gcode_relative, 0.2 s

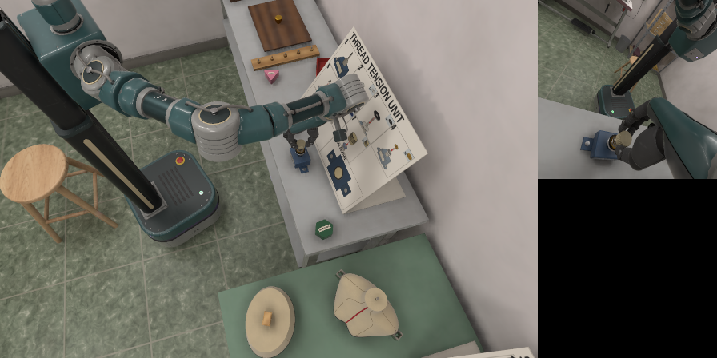R 416 -487 891, -1 0 -100, -77 63 0, 19, tips 15 27 125, 24 60 127, 6 62 126, -10 40 66, -21 39 60. Base. Camera 82 -878 1690, 22 39 -89, 82 -57 -5

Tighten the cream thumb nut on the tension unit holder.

G91 G1 X0.0 Y0.0 Z0.0 A-0.1 B-0.1 C-10.0 S1.9
M100 (thumb) 0.9 12.5 -3.3
M100 (index) -1.0 -3.5 -1.8
M100 (middle) 0.1 -3.0 -2.0
M100 (ring) 0.0 -0.1 -2.2
M100 (little) -0.3 0.6 -2.6
